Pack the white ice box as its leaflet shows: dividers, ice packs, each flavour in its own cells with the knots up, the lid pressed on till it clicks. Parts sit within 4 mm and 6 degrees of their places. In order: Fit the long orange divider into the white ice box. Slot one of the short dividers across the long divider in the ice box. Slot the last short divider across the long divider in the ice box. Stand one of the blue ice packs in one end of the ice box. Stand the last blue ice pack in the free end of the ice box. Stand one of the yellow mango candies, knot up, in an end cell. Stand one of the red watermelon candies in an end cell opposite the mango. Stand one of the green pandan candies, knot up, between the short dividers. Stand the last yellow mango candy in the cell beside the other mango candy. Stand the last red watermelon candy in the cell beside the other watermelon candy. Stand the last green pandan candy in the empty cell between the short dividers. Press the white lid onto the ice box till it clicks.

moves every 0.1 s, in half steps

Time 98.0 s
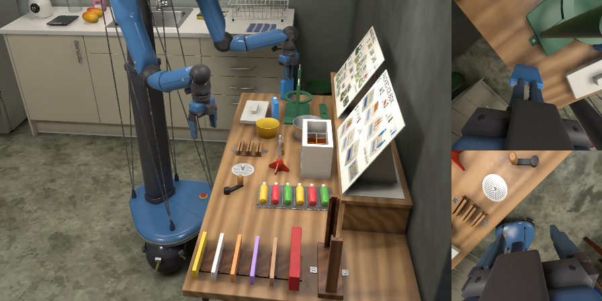C532 R473720640500600500434500425094e419684695 L571739802500600500420500440015e492687800

hold
hold
hold
L498486501
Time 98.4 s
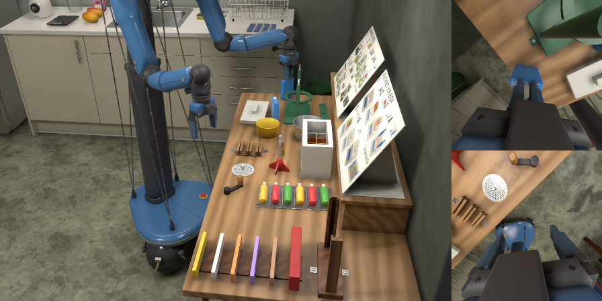C532 R473720640500600500434500425094e419684695 L571738802500600500420500440015e492687800

L502470499
L513448499501504497500
L530428497502508495500
L553418493503512489500
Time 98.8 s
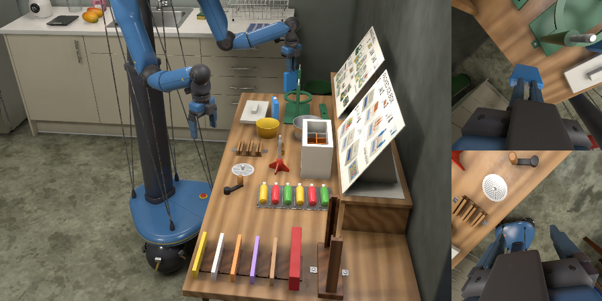C532 R472720640500600500434500425094e419684695 L576726801503600501418503443015e495686800

L575416491503516485500
L587416489503518485500
L589416488501516486500
L588414486500516484500
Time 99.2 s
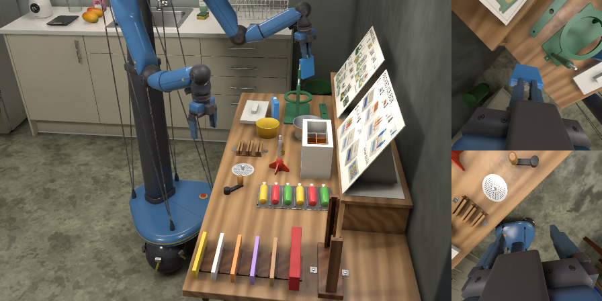C532 R473720640500600500434500425094e419684695 L596707799514599501412513454015e510679799

L585416485500516484500
L577422487501514486500
L565432489500512488500
L545452491500508491500
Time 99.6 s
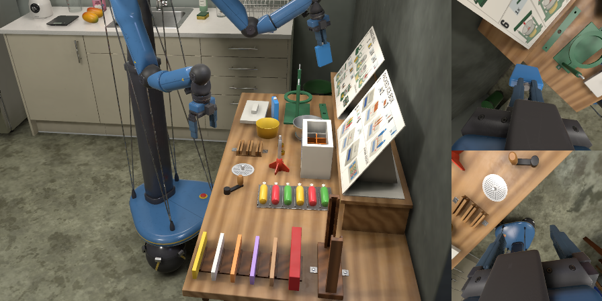C532 R473720640500600500434500425094e419684695 L612691796524597500409522464015e524669798

L527470494501504493500
L512486498
L503494501
hold
L498498501500502500500
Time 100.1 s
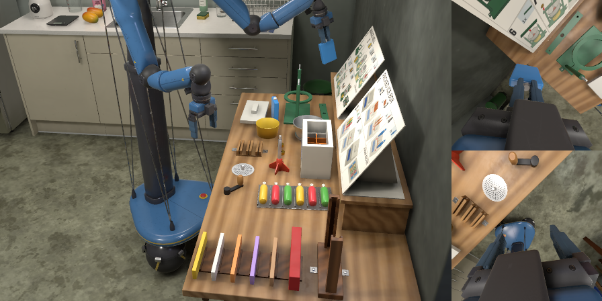C532 R473720640500600500434500425094e419684695 L614689795526597500410524465015e527667798

hold
hold
hold
B502497501
